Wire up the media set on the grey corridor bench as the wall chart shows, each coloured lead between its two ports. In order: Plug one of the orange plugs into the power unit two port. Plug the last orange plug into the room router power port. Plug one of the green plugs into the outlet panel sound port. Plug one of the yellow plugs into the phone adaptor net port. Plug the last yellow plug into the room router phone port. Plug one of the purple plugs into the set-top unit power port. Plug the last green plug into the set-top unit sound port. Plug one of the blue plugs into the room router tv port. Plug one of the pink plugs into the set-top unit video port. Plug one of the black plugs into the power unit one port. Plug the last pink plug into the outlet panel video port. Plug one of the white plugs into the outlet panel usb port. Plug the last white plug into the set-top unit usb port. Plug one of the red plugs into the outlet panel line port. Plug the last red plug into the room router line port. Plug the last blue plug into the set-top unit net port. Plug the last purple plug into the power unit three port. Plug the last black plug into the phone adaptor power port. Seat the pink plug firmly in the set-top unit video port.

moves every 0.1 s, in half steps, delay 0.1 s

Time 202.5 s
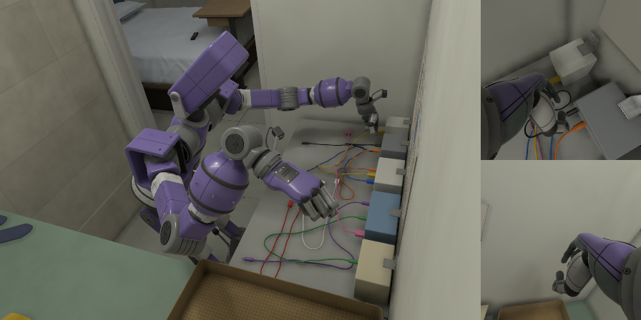C538 R518640376540589477554457428010t517529607i518565608m507543574r490541566e437666394 L599731557497584445458449425011t517471606i517435608m506456574r490460566e518691585

L488480507517530508500
L486482508517528508500
L487486510517528508500
L492492508510518504500
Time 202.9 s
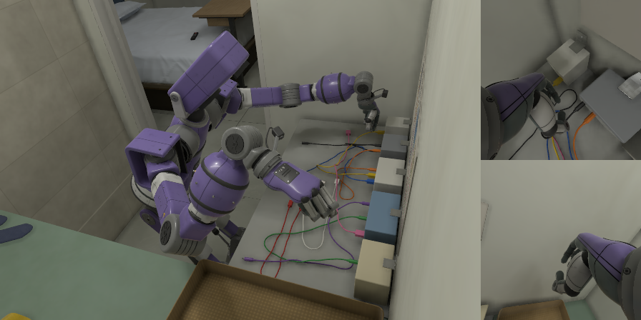C538 R518640376540589477554457428010t517529607i518565608m507543574r490541566e437665394 L596728559482589458445455429011t517471606i517435608m506456574r490460566e520687583

hold
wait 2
Lt501501501i500499502
Lt501507509i498491511
Lt501520517i497476517
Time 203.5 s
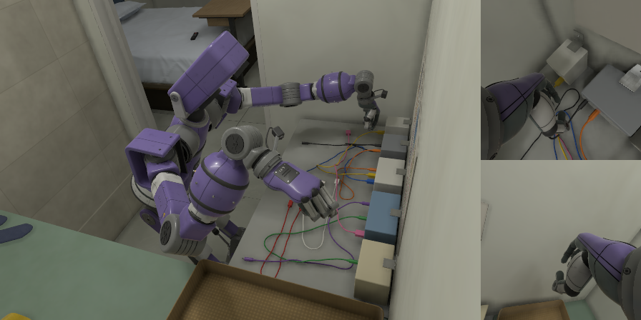C538 R518640376540589477554457428010t517529607i518565608m507543574r490541566e437665394 L596727560480589460443456430013t518473609i517433611m506456574r490460566e520687583

Lt501532516i498467514
Lt499532508i500473505
Lt498521501i501485499
Lt497510499i501494498
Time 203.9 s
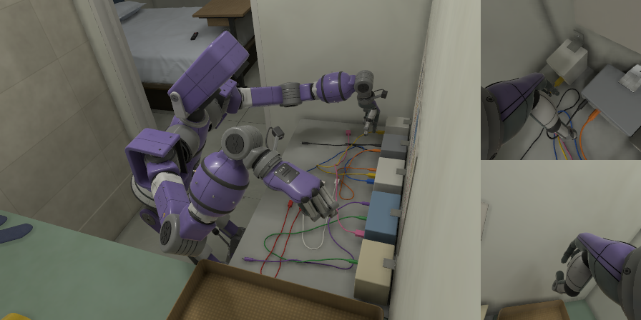C538 R518640376540589477554457428010t517529607i518565608m507543574r490541566e437665394 L596727560480589460443456430064t518507624i515400625m506456574r490460566e520687583

Lt497505499
Li500494498
hold
hold
L492494508510512502500t500495502i499506501
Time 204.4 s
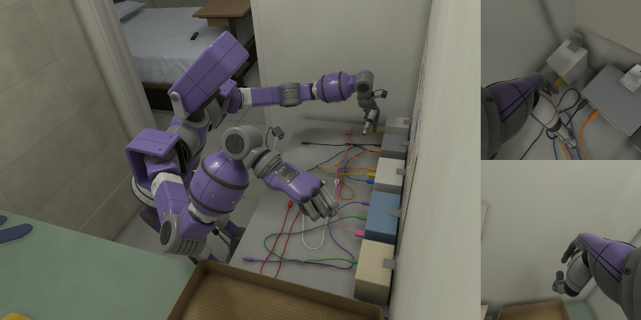C538 R518640376540589477554457428010t517529607i518565608m507543574r490541566e437665394 L596727560480589460443456430071t515512623i515397624m506456574r490460566e520687583

L487490516518524506500t500489501i499512501
L485490522522530506500t500488501i500512500
L486496523522532506500t500488500
L486498523522532506500i500506499
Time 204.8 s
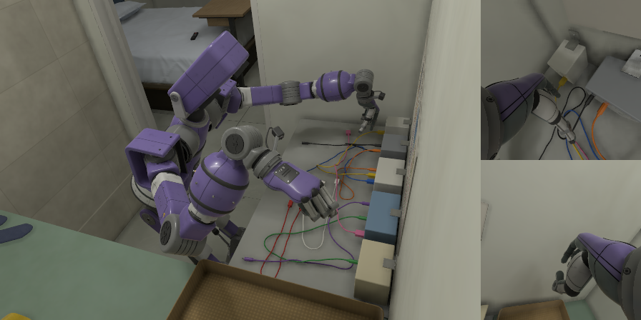C538 R518640376540589477554457428010t517529607i518565608m507543574r490541566e437665394 L593726564470593478432463437052t515500625i515410625m506456574r490460566e520686585

L486498523521530504500i500510500
L487498525523530503500t500498498i500513500
L487500525523530503500t500493500i500512500
L486500523523530503500t500488500i500511500
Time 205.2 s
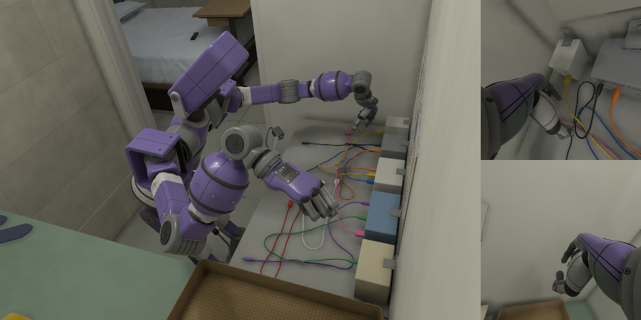C538 R518640376540589477554457428010t517529607i518565608m507543574r490541566e437665394 L590726570465594500420470448040t515494624i515423625m506456574r490460566e518685588

L486502523524530501500t500488500i500505500
L487504525523530499500t500490500i500504500
L485506526523530499500t500491500
L485506526525528498500t501495499i501509498m500500499r500500499
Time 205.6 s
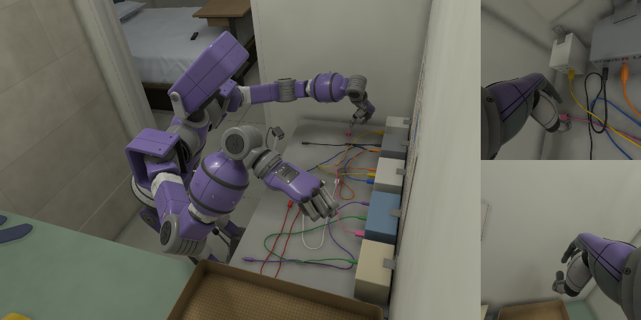C538 R518640376540589477554457428010t517529607i518565608m507543574r490541566e437665394 L587726576468592523410479462024t515481625i515429625m506456574r490460566e515686594

L485508526525528498500t501500500i500501500m500501500r500500501e482494534
L486508523524528496500t500500499m500500501r500500501
L484512524524528494500t501489498i501508498m500500499r500500499
L484518524523528492500t500499500i500499500m500499500r500500499
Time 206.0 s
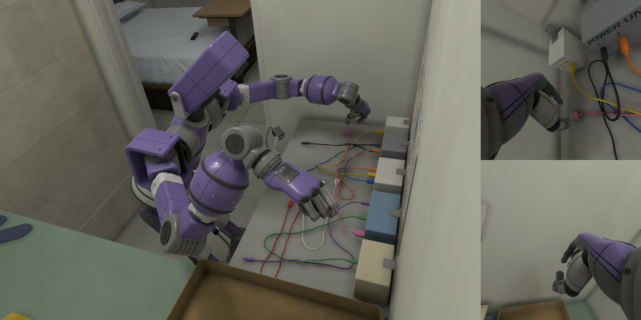C538 R518640376540589477554457428010t517529607i518565608m507543574r490541566e437665394 L584727581476587543404486476020t515479624i515431625m506457574r490460567e512685599

L486522523525528492500t500496500i500504499
L486528519525528492500t499504501i499493501m500500501r500500501
L488532514524528490500i499496501
L490534513523526488500
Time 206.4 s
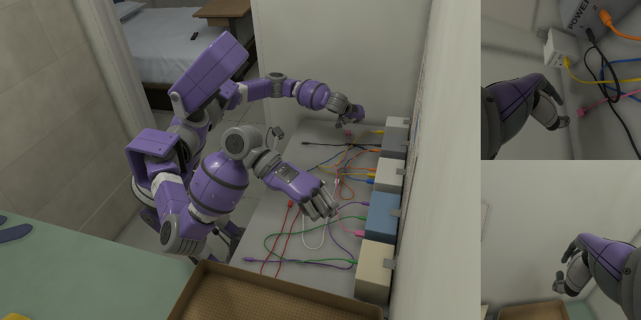C538 R518640376540589477554457428010t517529607i518565608m507543574r490541566e437665394 L582733587494578562400496496017t515476624i515431625m506456574r490460566e506686607

L491536510523526488500
L491536508522526486500
L492536506522526486500
L494524502513516490500
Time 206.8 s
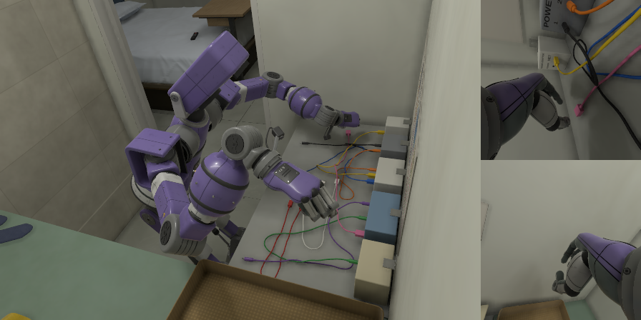C538 R518640376540589477554457428010t517529607i518565608m507543574r490541566e437665394 L581740589514566574401504515019t515477624i515430625m506456574r490460566e501688611

L498510501505506496500
hold
hold
hold
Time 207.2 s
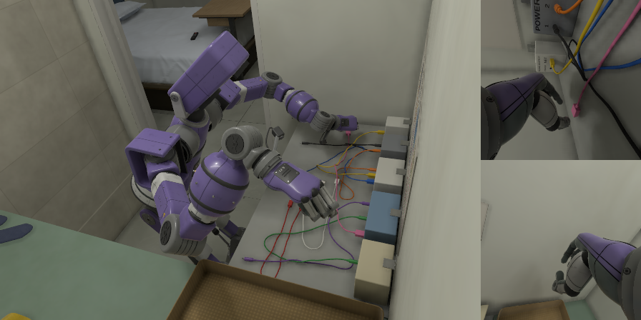C538 R518640376540589477554457428010t517529607i518565608m507543574r490541566e437665394 L581741589517564575402506518019t515477624i515430625m506456574r490460566e501688612

L505512507
L508528509
L507536510500502500500
L504534505
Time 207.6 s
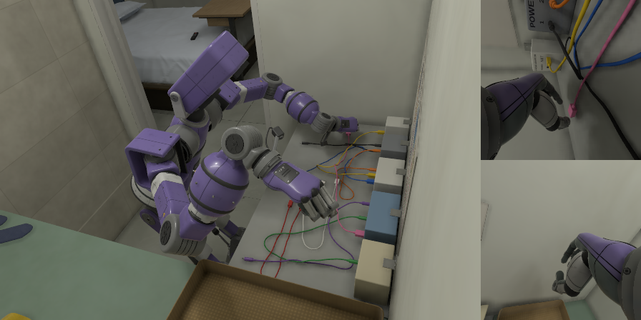C538 R518640376540589477554457428010t517529607i518565608m507543574r490541566e437665394 L582745591517564575402506518019t515477624i515430625m506456574r490460566e501689611

L502526504
L500518500
L500510500
hold
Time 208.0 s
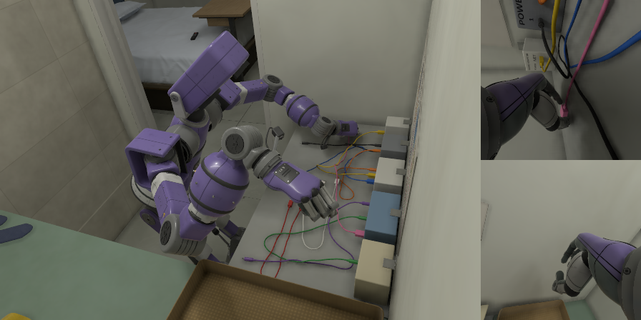C538 R518640376540589477554457428010t517529607i518565608m507543574r490541566e437665394 L582749591518564575402506519019t514477624i515430625m506456574r490460566e501691610

hold
Lt502498501i500503500
Lt502496501i500505500
Li500505500
Lt502494500i500506500
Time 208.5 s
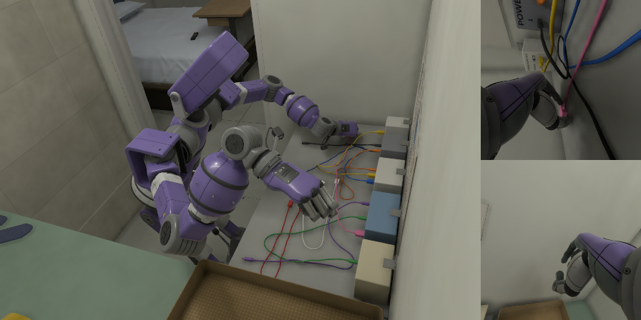C538 R518640376540589477554457428010t517529607i518565608m507543574r490541566e437665394 L582749591518564575402506519015t512475625i515433626m506456574r490460566e501691610

Lt502493500i500506500
Lt503493500i501506500
Lt503494500i501506500
Lt503496499i500503499
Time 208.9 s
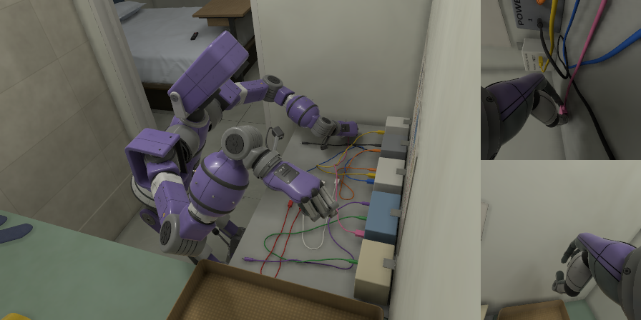C538 R518640376540589477554457428010t517529607i518565608m507543574r490541566e437665394 L582749591518564575402506519008t512470625i516438626m506456574r490460566e501691610

Lt503492497i501508497m500500498r500500499
Lt503487496i502512496m500500497r500500497
L500500500t504485496i502513496
L500492500m500500497r500500497
L500482500t503486496m500500497r500500497
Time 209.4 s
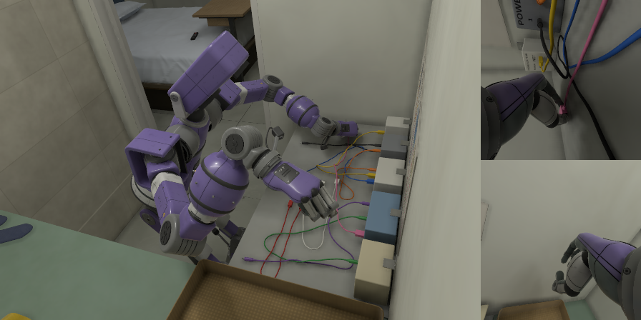C538 R518640376540589477554457428010t517529607i518565608m507543574r490541566e437666394 L582749591518564575402506519006t513469624i516440626m506456572r490460564e501691610

L501466502t502491498i502509497m500500497
L501456502t501494498i501506498m500500497r500500497
L500448500m500500497r500500497
L500450500m500500497r500499498
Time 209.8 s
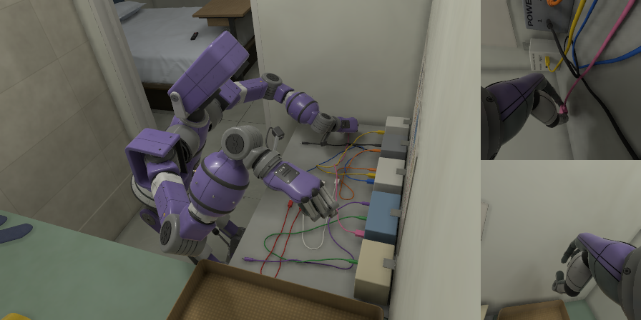C538 R518640376540589477554457428010t517529607i518565608m507543574r490541566e437665394 L582742591518564574402506519007t514470624i516439625m507456568r490460560e500688612

L500468500
hold
L500500500
L500500500
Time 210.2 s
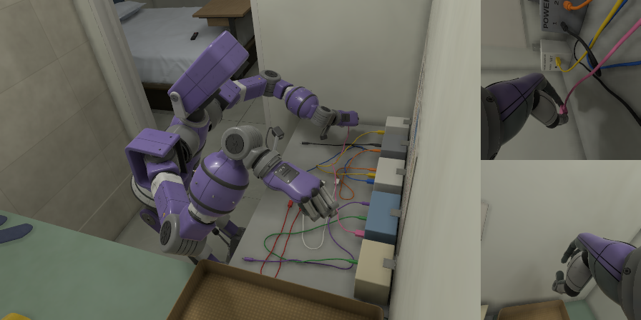C538 R518640376540589477554457428010t517529607i518565608m507543574r490541566e437665394 L582737591518564574402506519007t514470624i516439625m507456566r490459559e500686613

hold
hold
hold
hold
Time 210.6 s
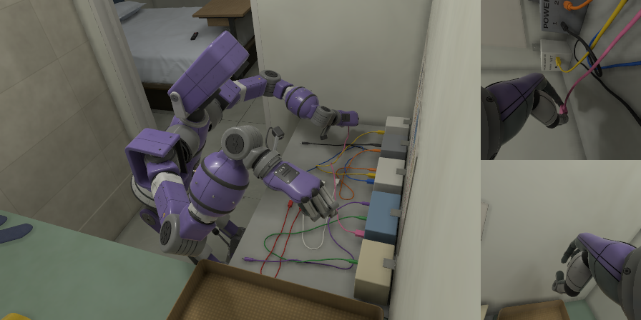C538 R518640376540589477554457428010t517529607i518565608m507543574r490541566e437665394 L582737591518564575402506519007t514470624i516439625m507456566r490459559e500686613

L488474492501508502500t500491498i501508497r500499499
L473448483501514502500t500490498i501509497m500499498
L465426474500520500500t500489498i501510497r500499498
L464422466500522500500t501487497i502512497m500499498
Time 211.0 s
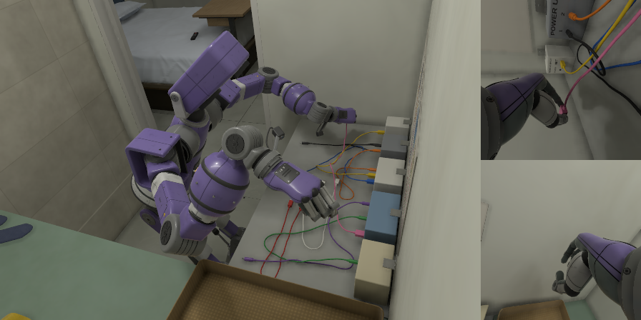C538 R518640376540589477554457428010t517529607i518565608m507543574r490541566e437665394 L578728588524564573404505527007t513470624i516440625m507455564r490458558e497681617

L467422453500524500500t502485496i502514496
L470428441500524500500t503484495i503516494m500500499r499499499
L476434428500524500500t503482494i503518493e509484496
L480440422501524502500t503480493i503520492
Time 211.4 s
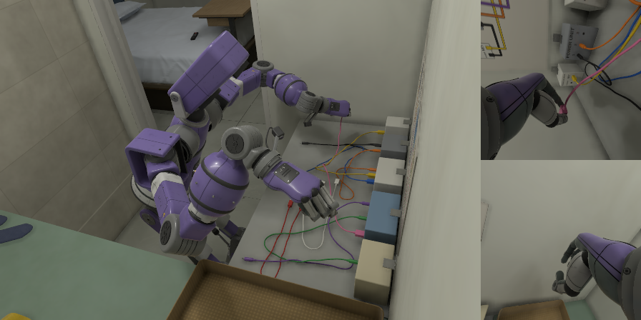C538 R518640376540589477554457428010t517529607i518565608m507543574r490541566e437666394 L572713576537564568410506544007t512469624i516440625m507455563r489457556e495676619

L485448419501524502500t503482495i503516494
L488452416498524501500t502489497i502510497m500500499
L489454413498524501500t502491497i502508497
L489456413500524500500
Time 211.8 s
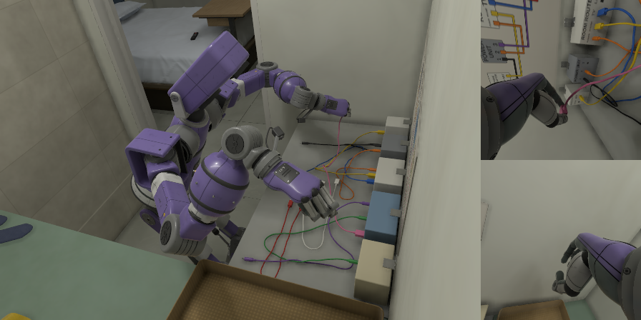C538 R518640376540589477554457428010t517529607i518565608m507543574r490541566e437666394 L570702558547564560419505559007t512469624i516440625m507455562r489457556e502678614

L489458413500524500500t502490498
L488458411500526500500t502491498
L486462412500526500500e539498453
L484464411500524500500
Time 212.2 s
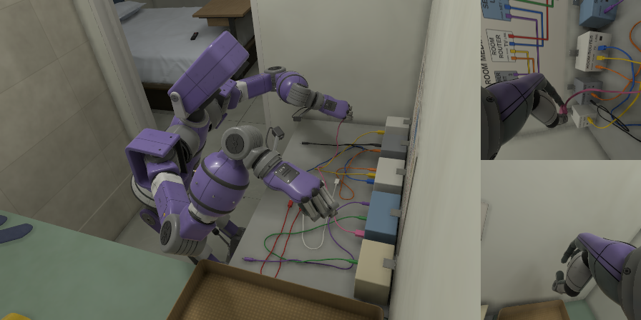C538 R518640376540589477554457428010t517529607i518565608m507543574r490541566e437666394 L568694540557564551431505572007t513470624i517440625m507455562r489457556e510679604

L481464410501524502500
L479466409500524500500
L477468410500526500500
L475470411500526500500
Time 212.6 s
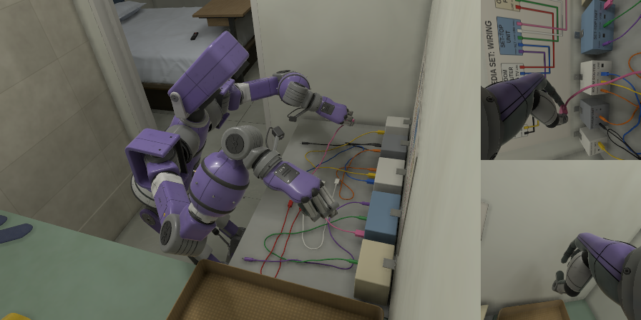C538 R518640376540589477554457428010t517529607i518565608m507543574r490541566e437666394 L564687521565564540444504583007t513470624i517440625m507455562r489457556e518679592

L472472410500526500500
L470474410500524500500e526486439
L468478409500524500500
L467480412500524500500
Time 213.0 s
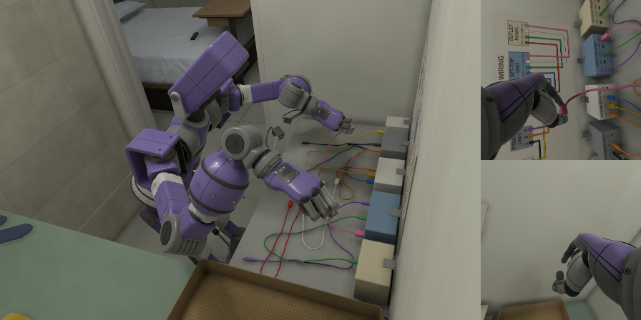C538 R518640376540589477554457428010t517529607i518565608m507543574r490541566e437666394 L558681501571564528460504592007t513470624i517440625m507455562r489457556e524676578

L465482413500524500500
L463482414500526500500
L461484414498526501500
L462486416498524501500
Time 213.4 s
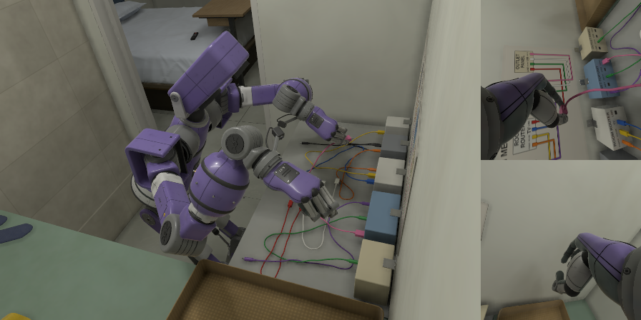C538 R518640376540589477554457428010t517529607i518565608m507543574r490541566e437666394 L551678483575564515477504597007t513470624i517440625m507455562r489457556e526675565

L476492445500514500500
L491498480500506500500
hold
hold
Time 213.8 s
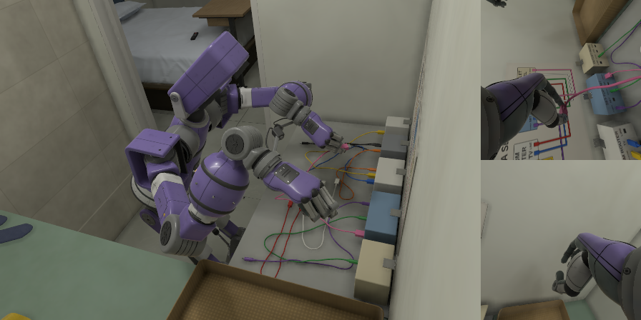C538 R518640376540589477554457428010t517529607i518565608m507543574r490541566e437666394 L548676475576564510483504599007t513470624i517440625m507455562r489457556e527675559

Lt503490498i500509498
hold
hold
hold
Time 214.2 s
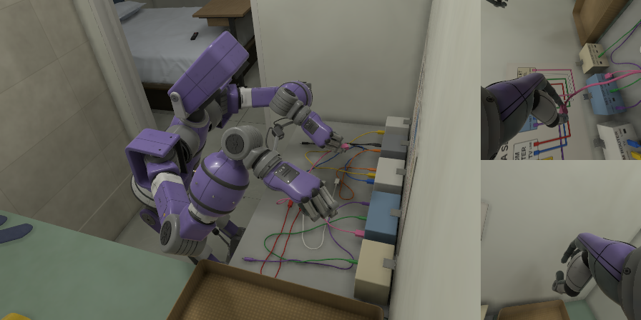C538 R518640376540589477554457428010t517529607i518565608m507543574r490541566e437666394 L548677475576564510483504599007t514469625i515439626m507455562r489457556e527675559

hold
L484498463500510500500e501490476
L469496428500520500500
L461498408502524499500t501491498i502510497
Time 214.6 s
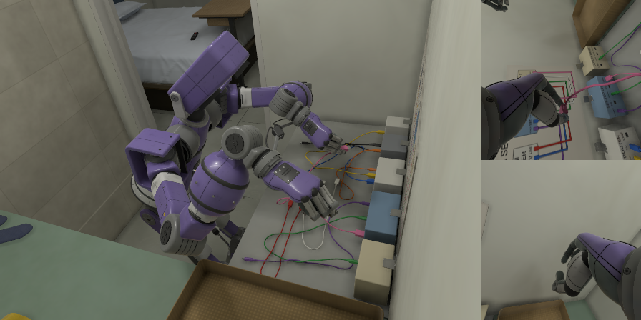C538 R518640376540589477554457428010t517529607i518565608m507543574r490541566e437665394 L545676468576564505490504599007t514469625i515439626m507455562r489457556e527673554

L462502410500524500500t500490497i502511496
L463508409500526500500t500491498i502510497
L465514413500526500500t501489497i502511496
L465520413500526500500t502486496i502513496
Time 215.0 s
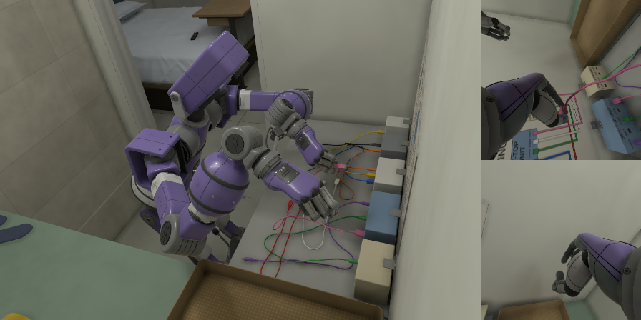C538 R518640376540589477554457428010t517529607i518565608m507543574r490541566e437665394 L537678449576565492508503600007t513470625i516440625m507455562r489457556e525674541

L465524413500524500500t502484495i502515495
L466532415499524498500t502482494i502516494e485508450
L469538417497526499500t502481494i503519493
L473544420498526501500t502480493i503520492
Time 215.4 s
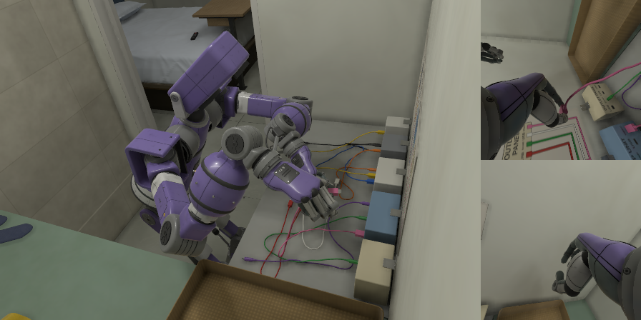C538 R518641376540589477554457428010t517529607i518565608m507543574r490541566e437666394 L530684430574564479525503597006t513469624i516440626m507455562r489457556e522676530

L474550424500524500500
L475560426500520500500t503481494
L479564431498512501500
L484574437498506501500e475522461
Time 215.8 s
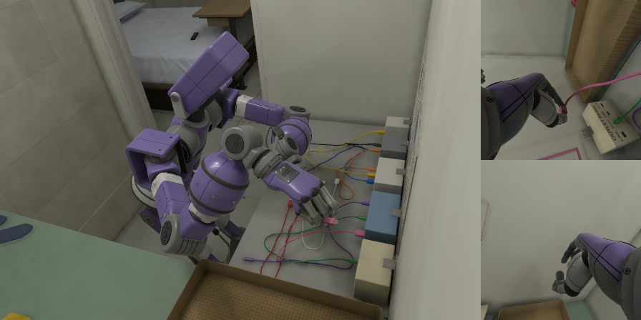C538 R518640376540589477554457428010t517529607i518565608m507543574r490541566e438666394 L525696415570565470538503593006t512469624i516440625m507455562r489457556e517682521

L491582447t505480493e483500470
L500590465e491492484
L509596481e494504492
L516596491e491530499
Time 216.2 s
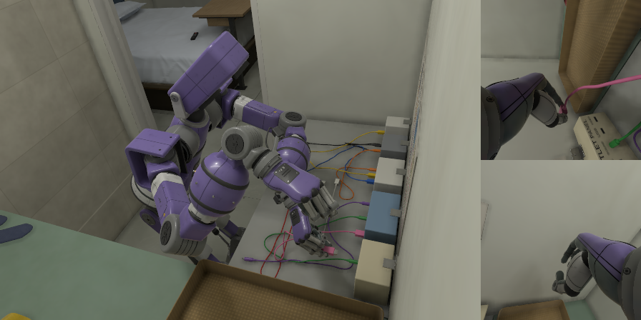C538 R518640376540589477554457428010t517529607i518565608m507543574r490541566e437666394 L524713406570564469538503592006t513469624i516440625m507455562r489457556e514682516

L521598493e486546497
L527590493t503483495i503517494
L531580491t503485496i503515495
L530562489t503483495i503517494
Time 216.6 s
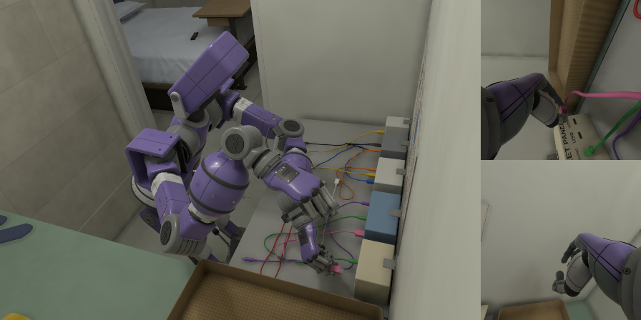C538 R518640376540589477554457428010t517529607i518565608m507543574r490541566e437666394 L530732404570565469538503592007t513469624i516440625m507455562r489457556e511691515

L527544491t504481494i503519493
L517524495t504480493i503520492
Lt503486496i501514495
Lt503491498i500509497
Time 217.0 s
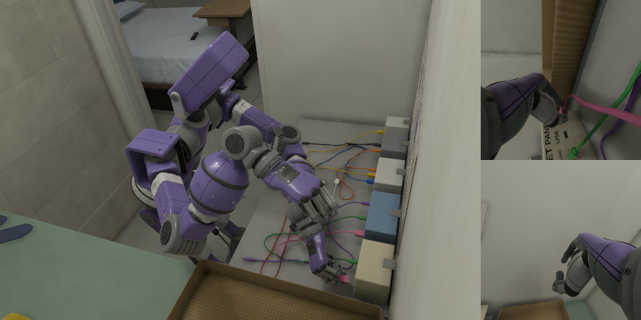C538 R518640376540589477554457428010t517529607i518565608m507543574r490541566e437666394 L533738403570564469538503592006t513469624i517440626m507455562r489457556e509693513

hold
L502500499i501509497
hold
hold
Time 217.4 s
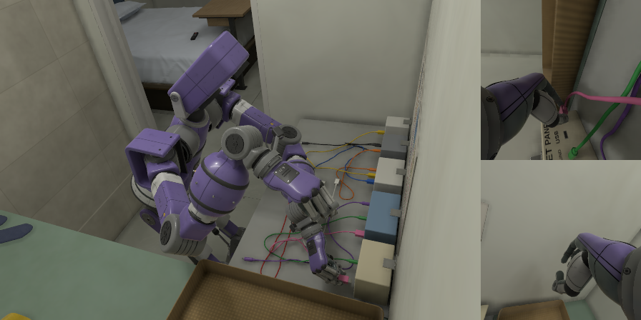C538 R518640376540589477554457428010t517529607i518565608m507543574r490541566e437666394 L533738403570564469538503592008t514470625i516440625m507455562r489457556e508693513

L506500498500502504500
L512500497498502510500
L514500496497502508500
L510500498
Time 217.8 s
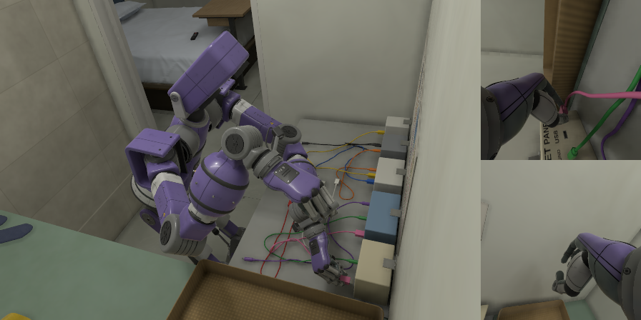C538 R518640376540589477554457428010t517529607i518565608m507543574r490541566e437666394 L535738402566567467539506592008t514470625i516440625m507455562r489457556e509692512

L507500497t500490497
L507500497
hold
L504500500t501489497i502510497
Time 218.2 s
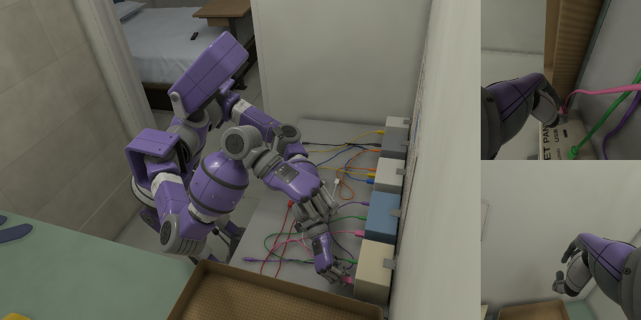C538 R518640376540589477554457428010t517529607i518565608m507543574r490541566e437666394 L536738402566567467540507592008t514470624i516440625m507455562r489457556e508691512

Lt501487496i502511496
Lt500484496i502513496
Lt501483495i502515495
Lt501481494i503517493
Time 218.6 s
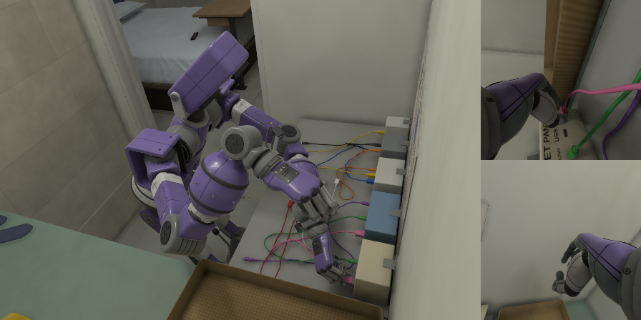C538 R518640376540589477554457428010t517529607i518565608m507543574r490541566e437666394 L536738402566567467540507592007t513469624i516440625m507455562r489457556e509691512

Lt501480493i503520492
hold
L504502500i503519493
L506502499
